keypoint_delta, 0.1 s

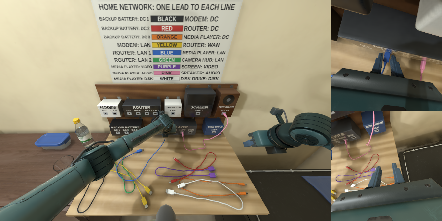R 343 371 306, 0 87 50, 100 0 0, 30. L -3 531 520, -1 87 50, 100 0 2, 22. Base. Head 0 34. Camera 588, 0 56 83, 100 0 0

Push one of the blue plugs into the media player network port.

R500500500 L500500500504500500495500500 B500500500
